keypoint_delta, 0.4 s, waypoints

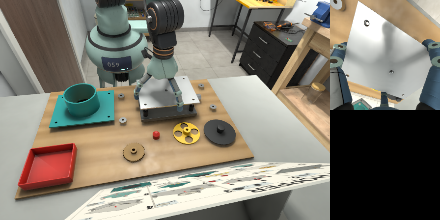R 9 413 485, 1 100 -1, 98 0 19, 142, tips 0 -83 142, 80 43 139, -80 43 139. Base. Camera 470, 3 71 71, 100 -5 0

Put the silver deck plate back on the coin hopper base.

R500509500500501500500500500t500514504i430480504m571479504 B500500500
